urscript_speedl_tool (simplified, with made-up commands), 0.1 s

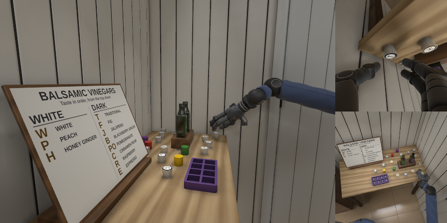R 284 247 1029, -52 67 53, -81 -19 -56, 49, tips 0 -37 176, 15 35 178, -15 35 178. Base. Camera 1145, 0 15 99, 100 0 0

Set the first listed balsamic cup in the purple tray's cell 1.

speedl(in_tool([0.041, -0.011, 0.053, 0.00, 0.00, 0.00]), a=5)
rq_move(172)
set_thumb([0.000, 0.000, 0.000])
set_index([0.000, 0.000, 0.000])
set_middle([0.000, 0.000, 0.000])
set_base([0.000, 0.000, 0.00])
